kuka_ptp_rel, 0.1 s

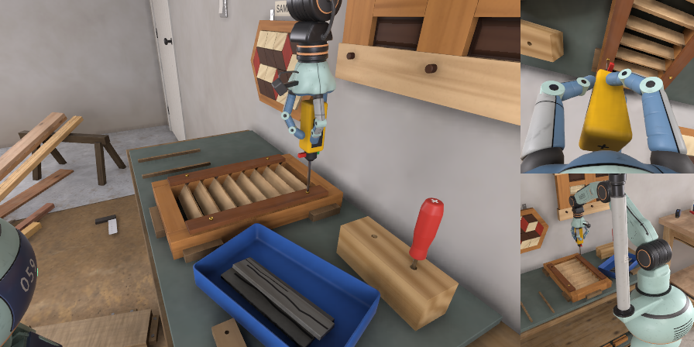R joints -3 44 68 -2 59 -71, 629 24 983, 5 -2 -100, 26 97 -1, 33, tips 0 -26 145, 20 -5 140, -3 27 139. Torso joints 303. Base. Camera 268 -468 1207, 39 79 -47, 90 -44 0

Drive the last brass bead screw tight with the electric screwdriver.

PTP_REL {A1 0.02, A2 0.08, A3 -0.12, A4 0.01, A5 0.06, A6 -0.03}
GRIP(17.0)
